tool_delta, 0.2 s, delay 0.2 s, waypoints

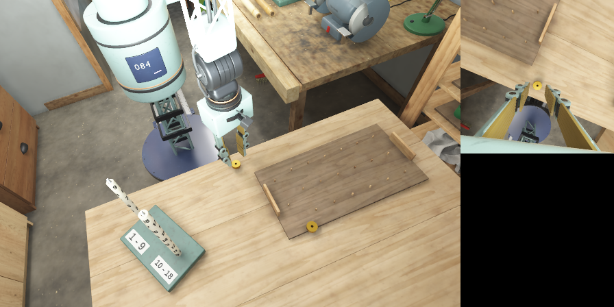R -73 733 518, 0 100 0, -80 0 -60, 46. Camera 805, -10 81 58, 99 12 0

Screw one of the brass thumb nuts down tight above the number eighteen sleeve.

R500501523500500500500
